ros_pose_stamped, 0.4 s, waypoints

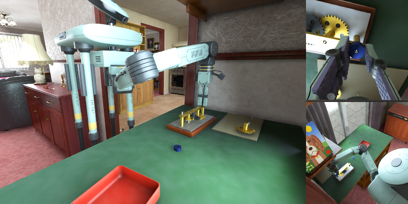R 614 210 895, 0 0 -100, -22 98 0, 24. Base. Camera 931 -485 1083, -67 70 -25, 72 69 -1
pose: {position: {x: 0.6141, y: 0.2096, z: 0.8954}, orientation: {x: -0.109, y: 0.994, z: -0.002, w: 0.000}}
gripper: {position: 0.0235}
base: {forward: 0.0000, left: 0.0000, turn_left: 0.000}

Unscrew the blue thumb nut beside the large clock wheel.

pose: {position: {x: 0.6148, y: 0.2097, z: 0.8953}, orientation: {x: -0.544, y: 0.839, z: -0.002, w: 0.001}}
gripper: {position: 0.0141}
base: {forward: -0.0001, left: 0.0000, turn_left: 0.000}
